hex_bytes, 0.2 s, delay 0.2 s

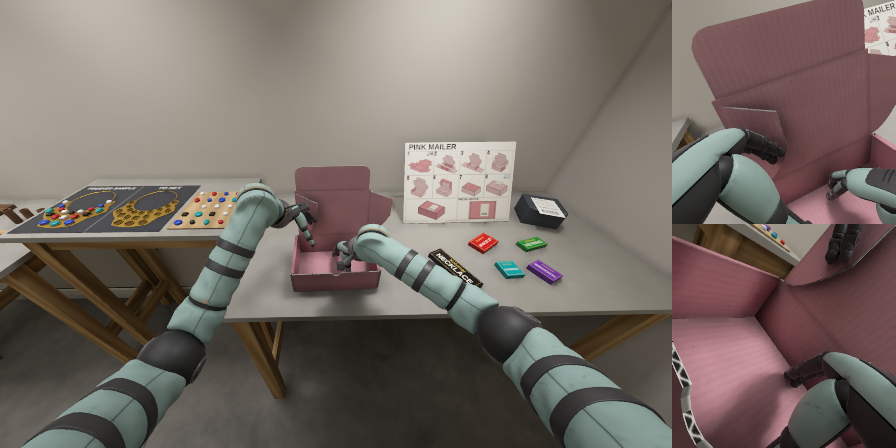R 19 530 463, -10 99 -1, -39 -4 92, 81, tips 13 -8 103, 18 89 104, 4 90 105. L -64 396 467, 50 87 2, 9 -2 -100, 81, tips 13 11 103, 18 -86 105, 3 -89 105. Base. Camera 544, 0 62 78, 100 0 0

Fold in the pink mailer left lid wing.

8008008008008008002178008008008008008008008008006D98F17568008008000008008008008077ED7F9800800800800800800
